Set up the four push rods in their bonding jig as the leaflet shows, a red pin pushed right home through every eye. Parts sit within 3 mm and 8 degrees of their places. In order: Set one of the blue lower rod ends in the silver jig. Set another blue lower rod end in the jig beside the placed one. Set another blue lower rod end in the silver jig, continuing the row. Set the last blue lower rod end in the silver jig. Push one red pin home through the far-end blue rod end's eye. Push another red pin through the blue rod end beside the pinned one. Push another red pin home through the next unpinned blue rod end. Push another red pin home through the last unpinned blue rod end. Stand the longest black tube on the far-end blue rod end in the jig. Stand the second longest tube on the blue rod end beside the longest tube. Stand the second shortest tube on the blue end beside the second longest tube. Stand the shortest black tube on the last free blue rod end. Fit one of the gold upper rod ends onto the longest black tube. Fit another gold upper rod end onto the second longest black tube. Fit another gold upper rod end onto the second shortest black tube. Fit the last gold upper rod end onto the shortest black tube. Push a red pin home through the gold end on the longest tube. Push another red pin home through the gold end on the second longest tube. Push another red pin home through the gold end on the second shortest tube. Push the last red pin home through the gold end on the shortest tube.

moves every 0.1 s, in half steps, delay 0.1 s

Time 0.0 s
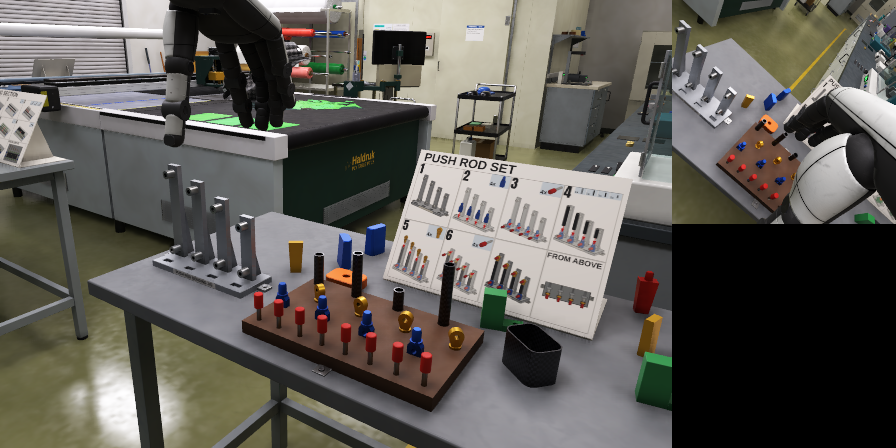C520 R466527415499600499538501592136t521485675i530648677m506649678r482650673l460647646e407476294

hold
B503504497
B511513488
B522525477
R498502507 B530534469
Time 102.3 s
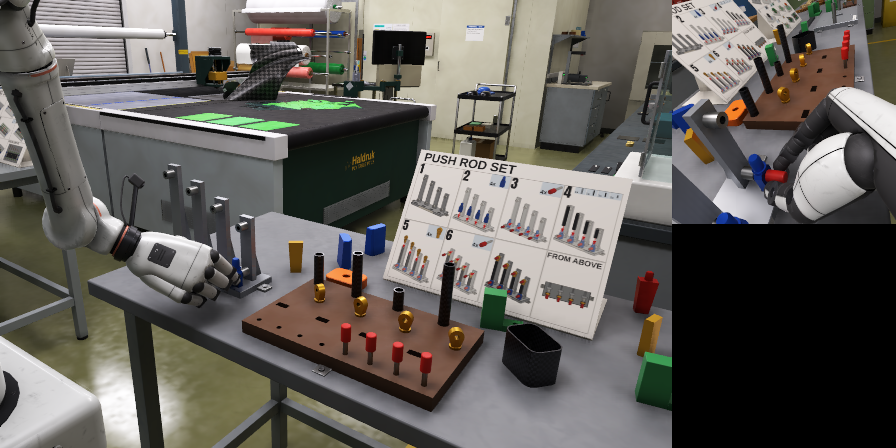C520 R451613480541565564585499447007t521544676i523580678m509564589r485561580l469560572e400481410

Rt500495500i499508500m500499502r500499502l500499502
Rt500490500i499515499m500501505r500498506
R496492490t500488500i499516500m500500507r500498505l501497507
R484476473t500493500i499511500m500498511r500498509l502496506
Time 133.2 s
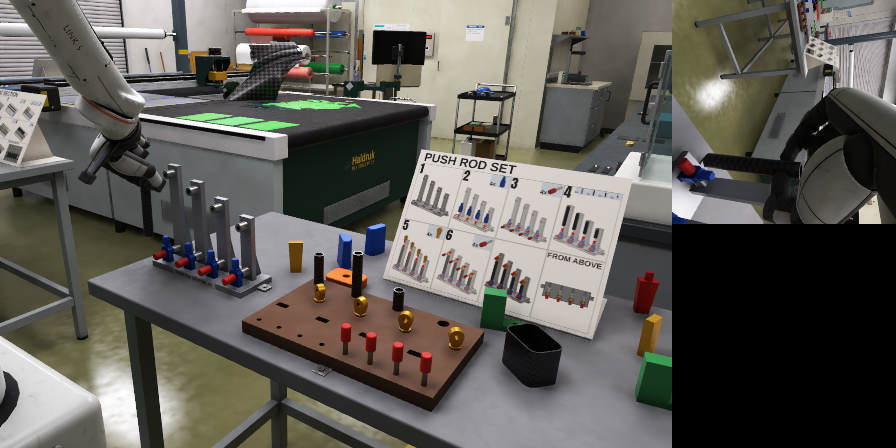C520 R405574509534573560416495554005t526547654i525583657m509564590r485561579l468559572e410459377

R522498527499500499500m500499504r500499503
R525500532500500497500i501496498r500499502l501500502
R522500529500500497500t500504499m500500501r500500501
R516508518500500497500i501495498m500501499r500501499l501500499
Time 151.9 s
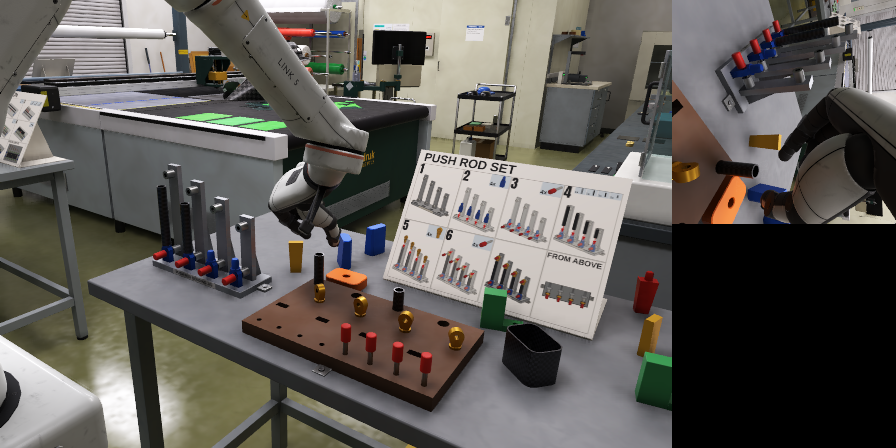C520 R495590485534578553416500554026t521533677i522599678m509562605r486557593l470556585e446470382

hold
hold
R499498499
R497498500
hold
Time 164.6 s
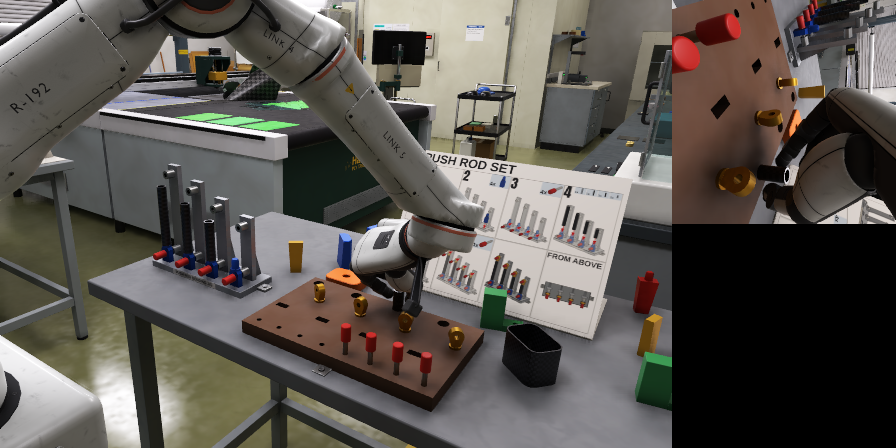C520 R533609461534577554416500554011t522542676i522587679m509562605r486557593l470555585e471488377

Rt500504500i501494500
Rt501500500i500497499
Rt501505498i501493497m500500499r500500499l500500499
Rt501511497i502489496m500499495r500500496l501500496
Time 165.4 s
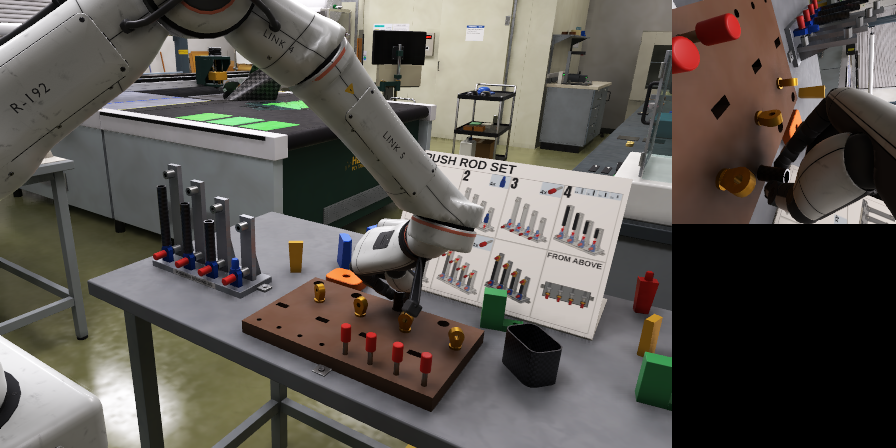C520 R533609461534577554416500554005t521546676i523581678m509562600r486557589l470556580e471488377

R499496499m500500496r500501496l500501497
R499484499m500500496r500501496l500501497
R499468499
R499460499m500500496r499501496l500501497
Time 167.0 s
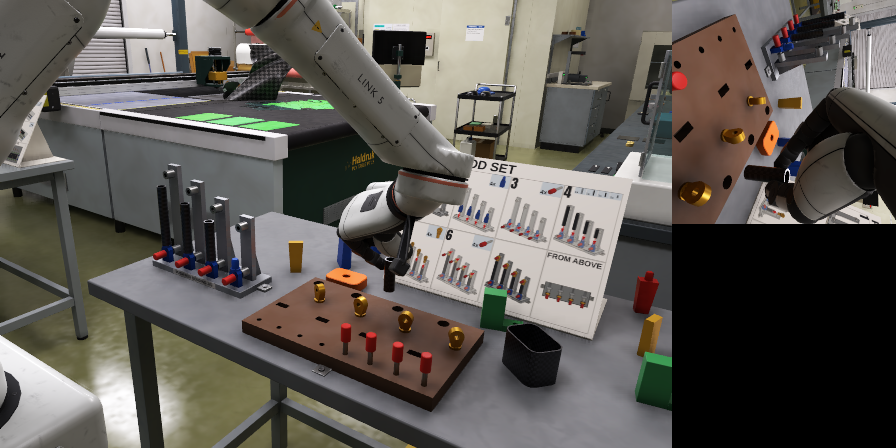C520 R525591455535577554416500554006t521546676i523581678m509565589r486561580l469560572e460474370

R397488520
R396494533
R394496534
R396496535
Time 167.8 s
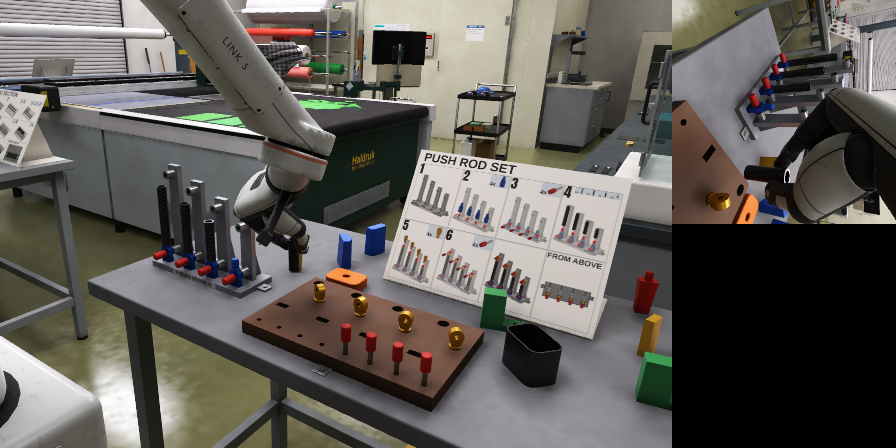C520 R481587465535577553416501555006t521546676i523581678m509565589r486561580l469560572e434460368

R400494534
R407496538
R421498546
R448502556
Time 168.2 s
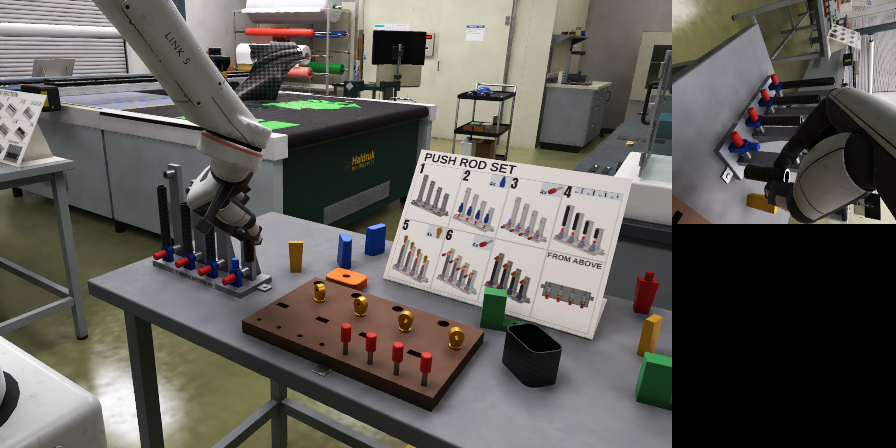C520 R460586473536577553416501555006t521546676i523581678m509565589r486561580l469560572e425457368

R475506557503498503500
R491516541
R498520523
R502514507
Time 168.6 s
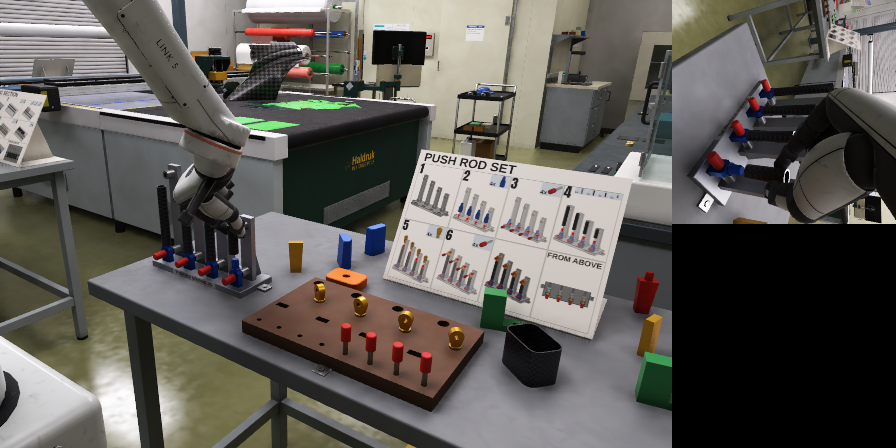C520 R452589484535577553416501555006t521546676i523581678m509565589r486561580l469560572e425459374

hold
hold
hold
hold
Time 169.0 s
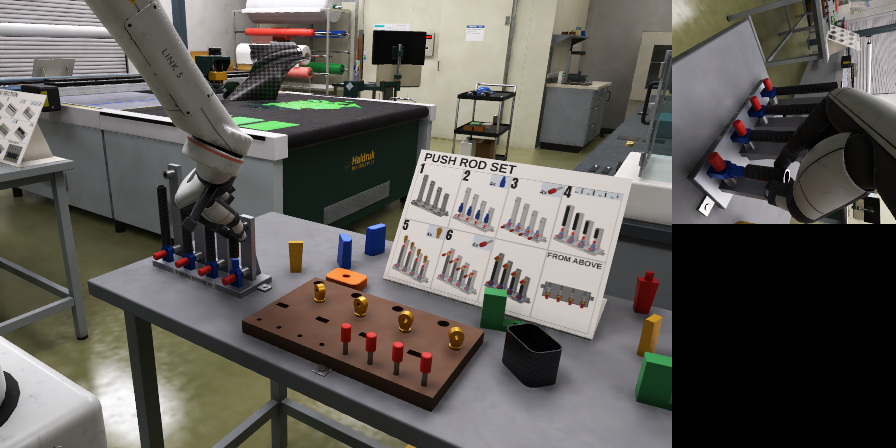C520 R452590485534577554416500554006t521546676i523581678m509565589r486561580l469560572e426460376

hold
hold
R503498497
hold
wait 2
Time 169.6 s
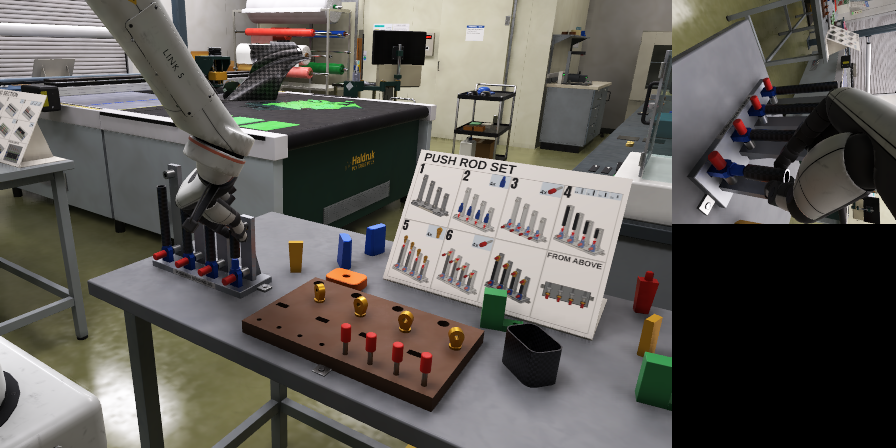C520 R453590485534577554416500554006t521546676i523581678m509565589r486561580l469560572e426460376

R499500499499500499500
R499502501496500496500
R500508500
R500512497
R500514497
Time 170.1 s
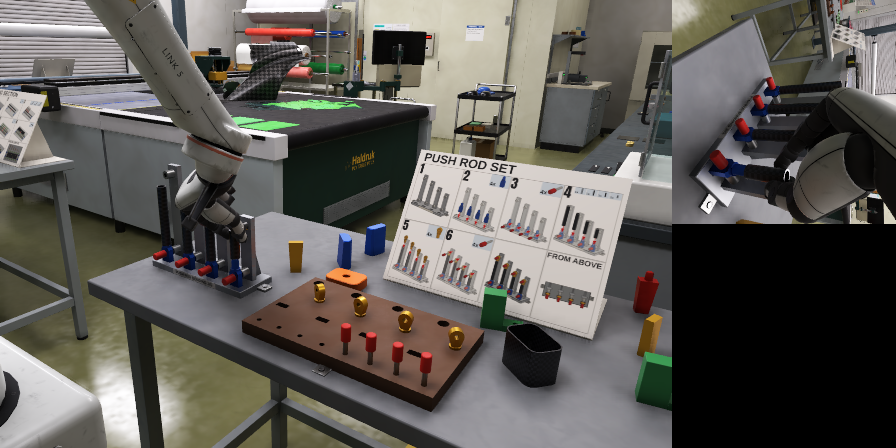C520 R452592486536577552416502554006t521546676i523581678m509565589r486561580l469560572e426461377

R501514499
R501518499
R501518499
R500510497
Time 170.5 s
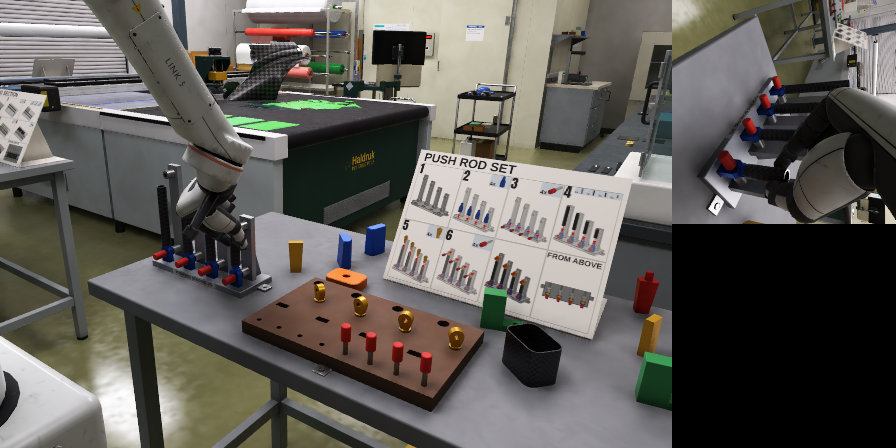C520 R453595485536578552416502554006t521546676i523581678m509565589r486561580l469560572e428462380

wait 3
Rt502510497i501491497
Rt501503499i501497499
Rt500499500i500501500
Rt500499500i500501500
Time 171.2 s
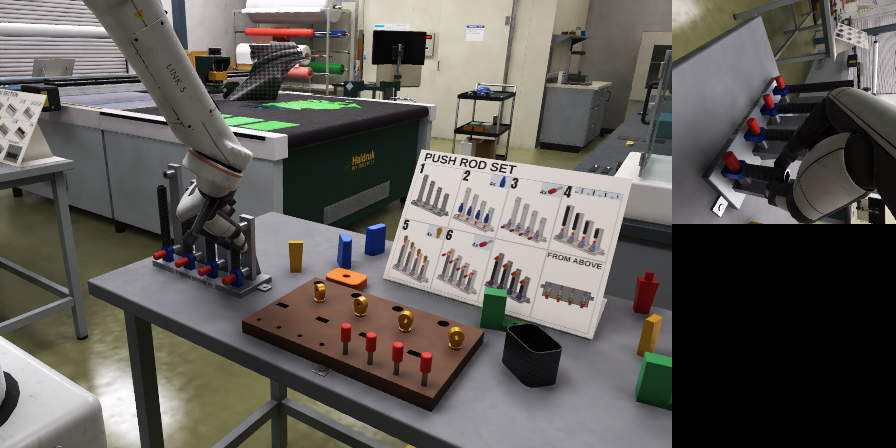C520 R453597485536577552416502554007t521545676i523582678m509565589r486561580l469560572e428463380

Rt500498500i499502500
Rt500498500i499502500
Rt500495500i499507500m500499502r500499502l500499502
R494490492t500490500i499513500m500501505r500498506
R484474476t500491500i499513500m499499507r500498505l501497507
R482460461500502500500t501495500m499498511r500498509l501498504
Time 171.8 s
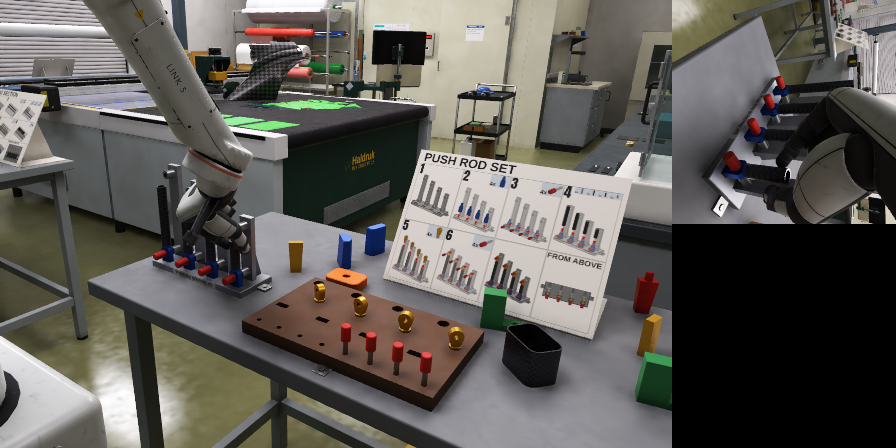C520 R452597485536578552416502554018t521538676i522590678m510564592r486559582l468559574e428462380

R491456452500504500500t501499500l501498507
R519470457500512500500i500501500m500500503r500499506l501499506
R559494471500522500500m500500503l501499505
R586510483501528501500m500500503r500500502
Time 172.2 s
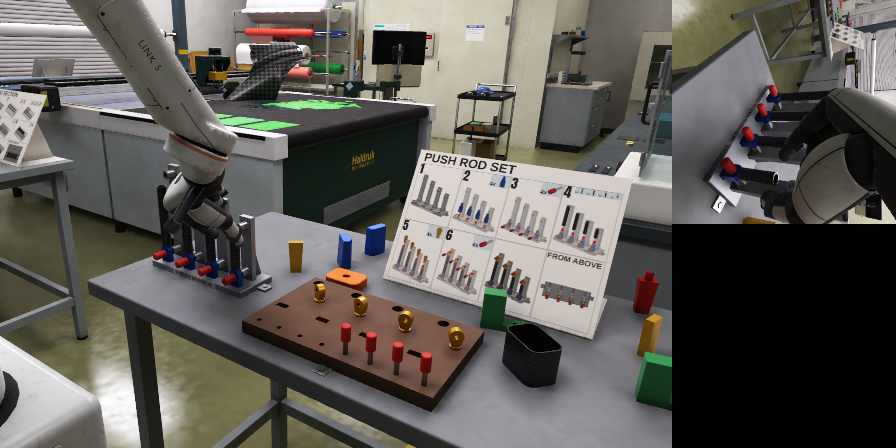C520 R452589476538577551418502558026t522533676i521600678m509562602r486557591l469556582e422457369

R595516489501528501500
R595518489500528500500m500500502l500500501
R595518486499530499500
R593516484501530499500
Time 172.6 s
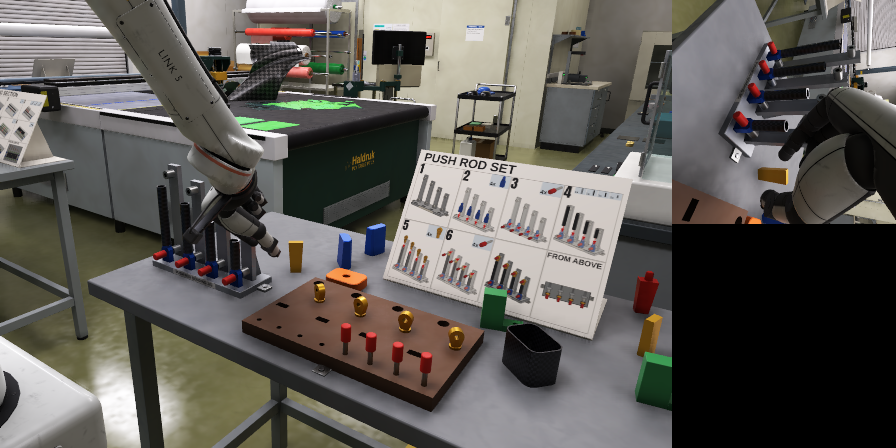C520 R471592473546577543431501573026t522533676i521600678m509562604r486557593l470555584e428459371

R590516479501528499500
R577516478500524497500
R560512478500520497500
R537508482501514499500
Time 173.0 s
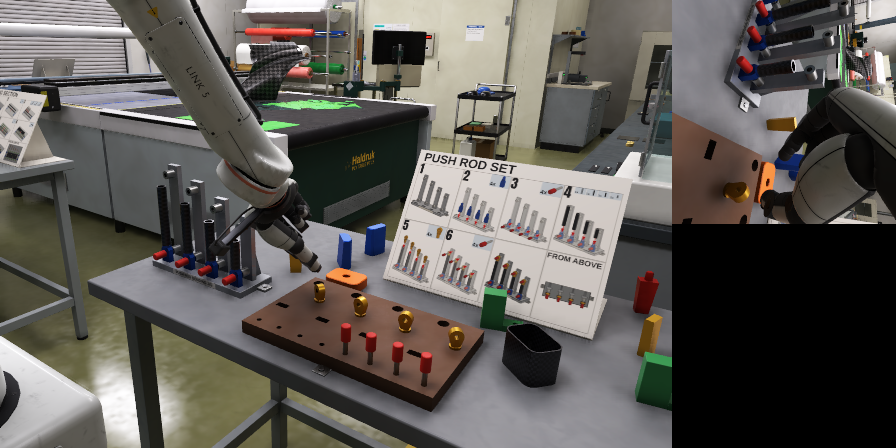C520 R491596469554578533447500585026t522533676i521600678m509561605r486557593l470555585e434462374

R515500493
R503498497500502497500
hold
R499498499
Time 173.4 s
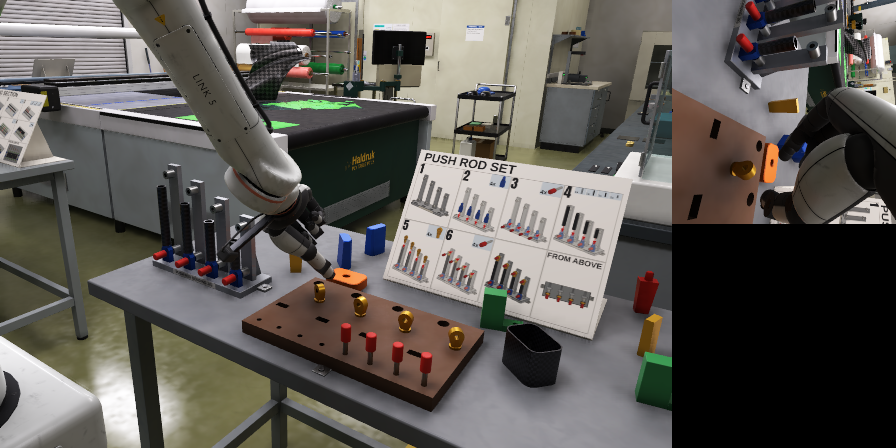C520 R496597466556577530453500588026t522533676i521600678m509561605r486557593l470555585e436462374

R500508500t500504500i500494500
R500528500
R499542499t500504500i500494499
R499540499t500504500i500494499
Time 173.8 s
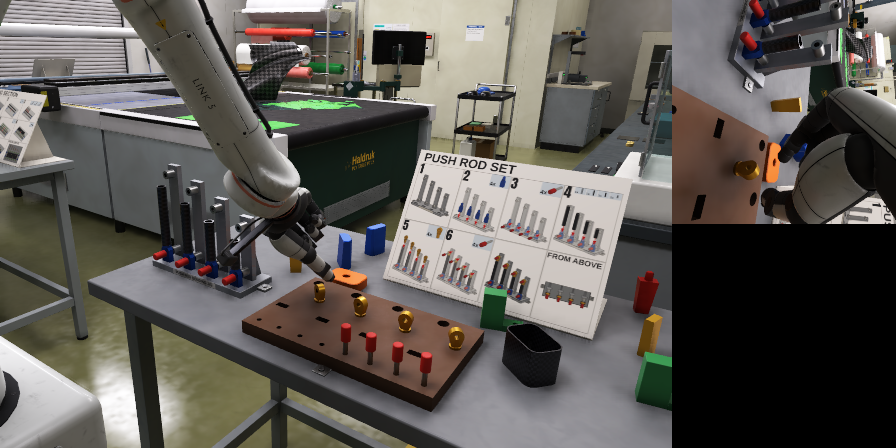C520 R496600467557577529453501588021t522536676i522595678m509562605r486557593l470555585e437463376

R500534497i500495500
R500528497t500503500
R500520497t499504500i500496500
Ri500495500
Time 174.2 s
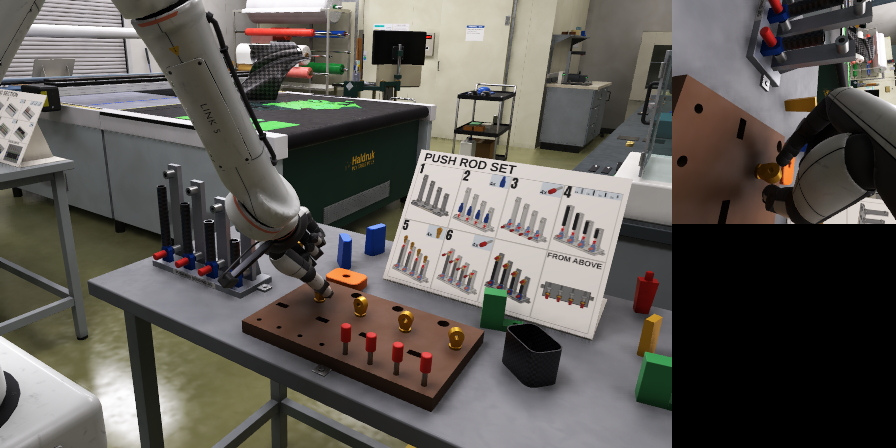C520 R496608466557577529453501588015t522540676i522590678m509562605r486557593l470555585e442467381

Rt499504500i500495500
R499498499t500504500i500495500
Rt500502500i500497499
Rt501506498i501492497m500500497r500500498l501501498
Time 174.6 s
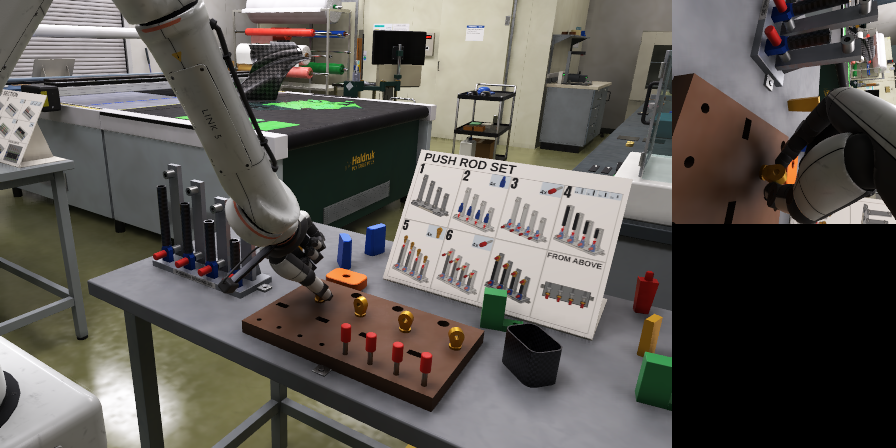C520 R496610467557577530453501588009t521544677i522586679m509562605r486557593l470555585e442468381

Rt501512497i502487496m500499495r500500496l501501496
Rt501514496i502487496m500500495r500500496
Ri502486496m500500495r500500496l501501496
Rm500500495r500500496l501501497
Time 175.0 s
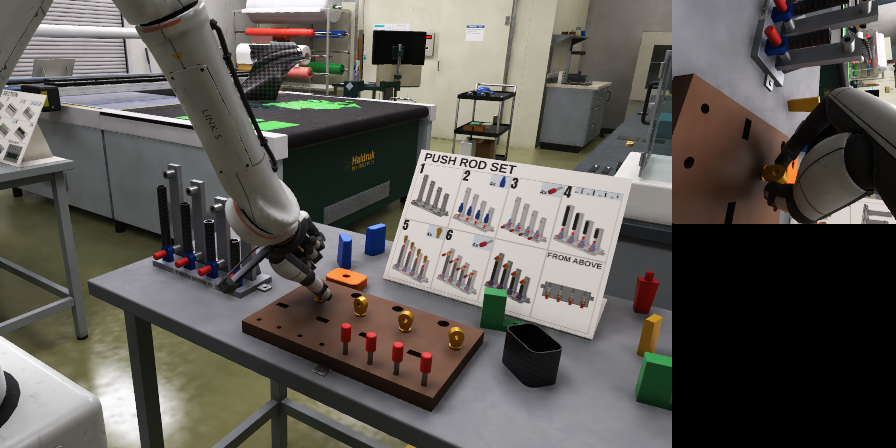C520 R496610467557577530453501588008t521544676i522584678m509562601r486557590l470556581e442468381

Rm500500496r500501496l501501497
Rm500500496r500501496l500501497
R500490497m500500496r500501496l500500497
R500476497m500500496r499501496l500501497
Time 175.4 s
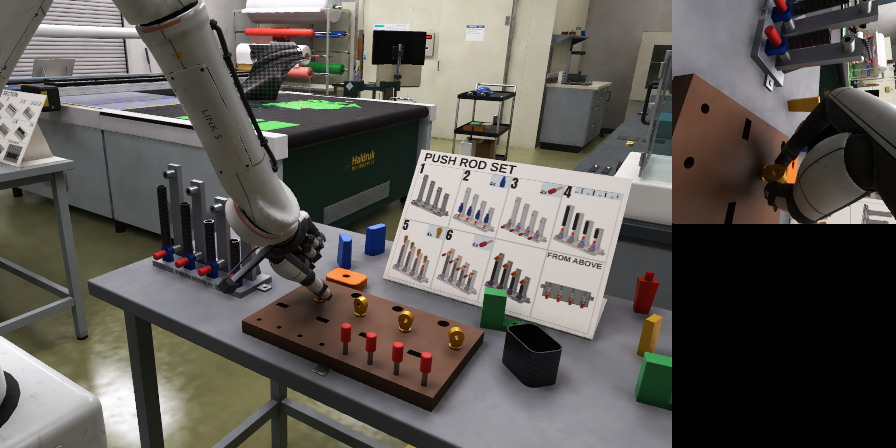C520 R496610467557577530453501588008t521545676i522585678m509562596r486558585l470558577e442468381

R499462499m500500496r499501497l500501497
R499458499
R500456497m500501497r500502498l500501498
R500452497
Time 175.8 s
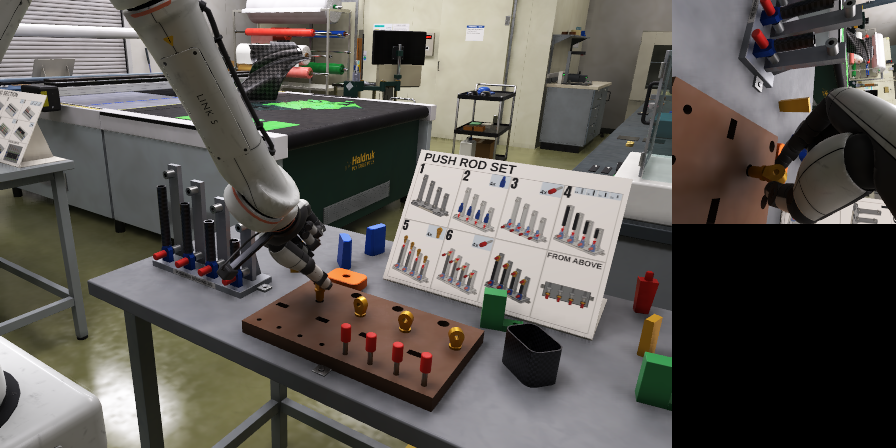C520 R496603467557577530453501588008t521545676i522584678m509562591r486559581l469559573e439465378

R500460497
R499480499
hold
hold
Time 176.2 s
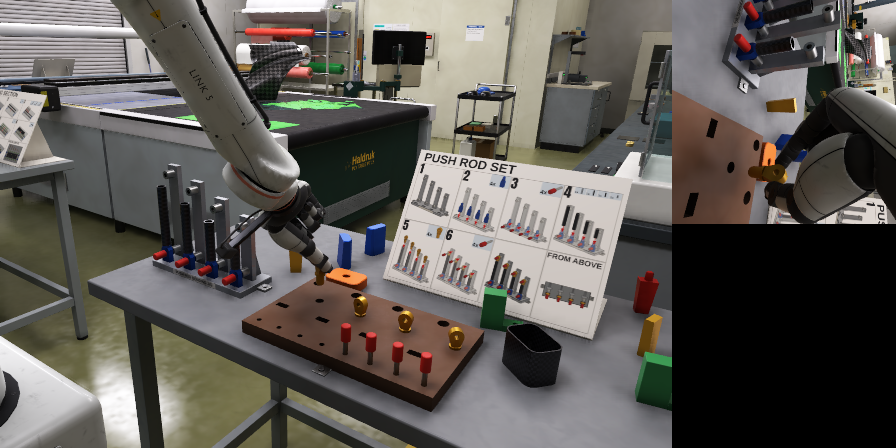C520 R496596466557577530453501588008t521545676i522584678m509563589r486560580l469560572e435462373

hold
R479482496500498500500
R453462494500494500500
R433444494500490500500
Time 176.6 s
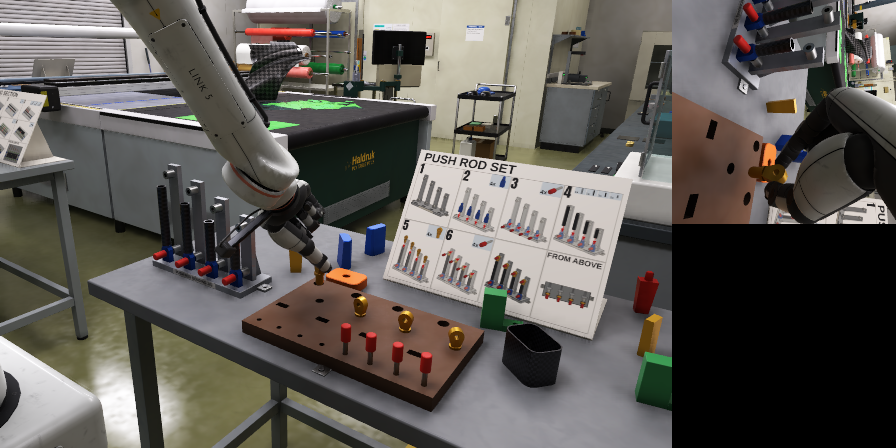C520 R494595466556577530452501588008t521545676i522584678m509563589r486560580l469560572e433461372

R426432498500488500500
R425424505500488500500
R427420510499486501500
R428420511499486501500
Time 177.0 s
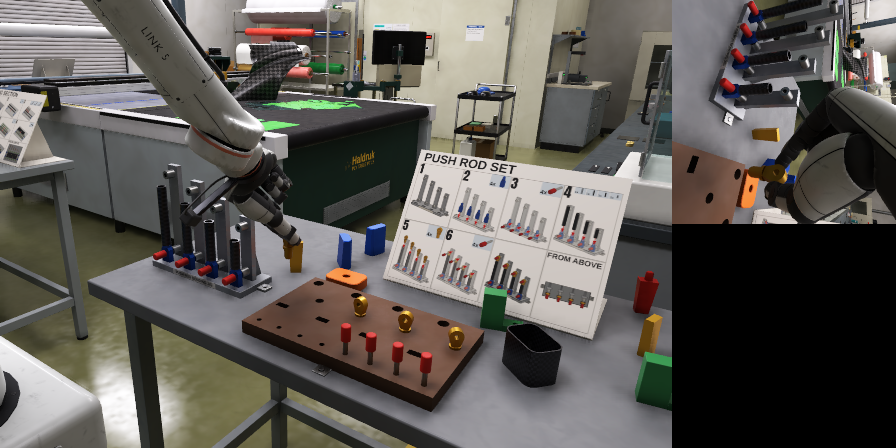C520 R479581467555576535445501584008t521545676i522584678m509563589r486560580l469560572e420455361

R428422514500486503500
R422432520500486503500t502513497m500501500r499501499
R418444529499486501500
R413464544499486501500
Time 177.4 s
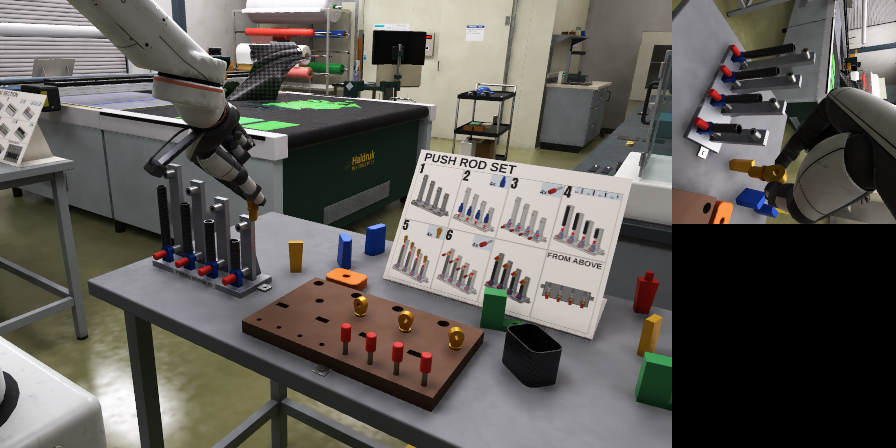C520 R463565470550577540437501578008t521545676i522584678m510564589r486560580l469560572e410453349

R412480551500486503500
R410490555501486501500
R410494555501486501500
R409494557501484501500
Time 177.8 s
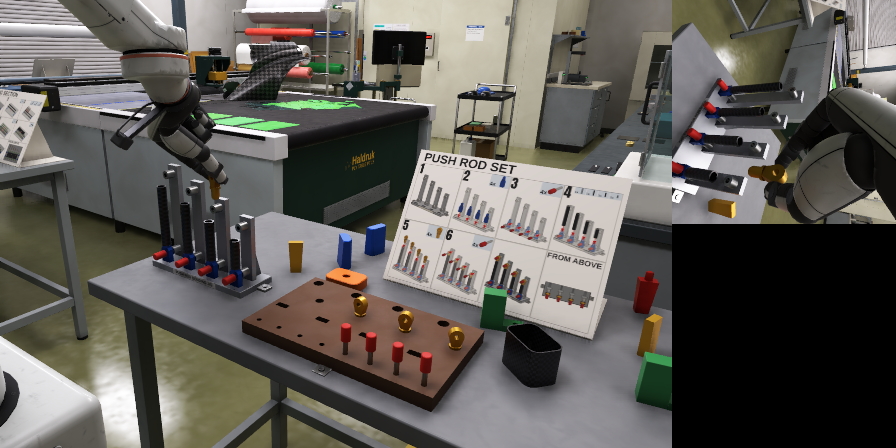C520 R444559481547577544430502572009t521544677i522584678m510564589r485561579l469560572e409453349

R412494556501484501500
R412494556503486503500
R413494555503486503500
R422496558501486501500
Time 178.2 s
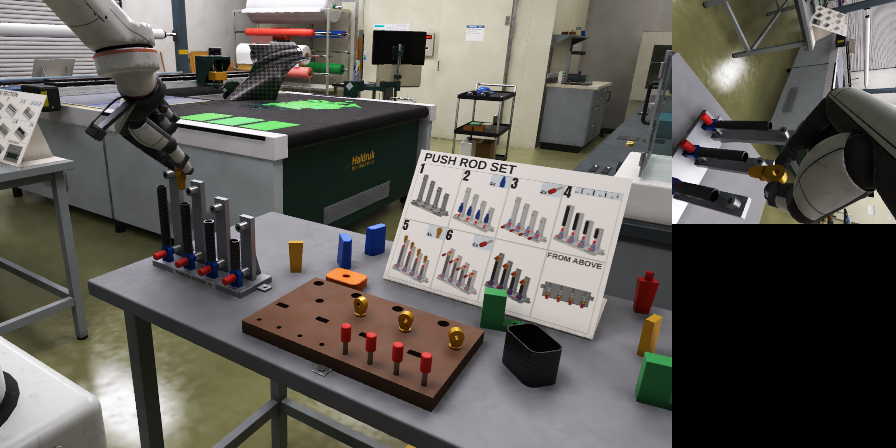C520 R424559494542577548424502564009t521544677i522584678m510564589r485561579l469560572e410454357

R436498560501486501500
R458500563503488503500
R480504558503490503500
R494512541501492501500
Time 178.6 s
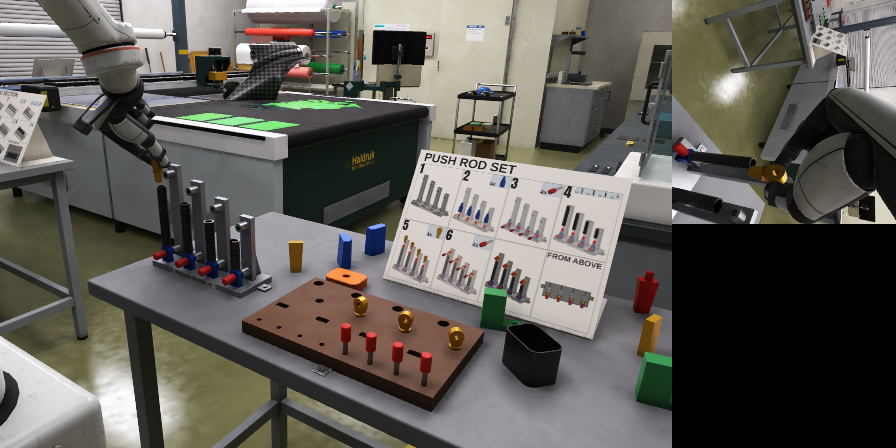C520 R410560507538577551418502558009t521544677i522584678m510564589r485561579l469560572e410456368

R499518521
R502510507
R500502500501498501500
hold
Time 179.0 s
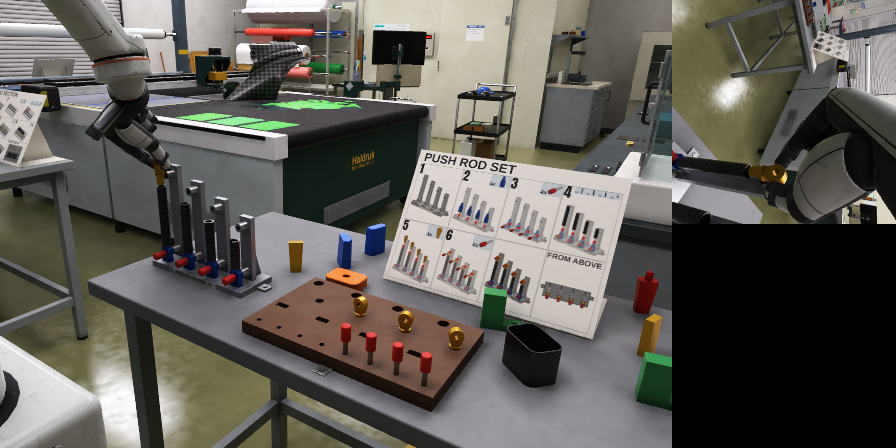C520 R408563514536577553416501555009t521544677i522584678m510564589r485561579l469560572e410458375

hold
R501500499
R500502500
R500506500499500501500
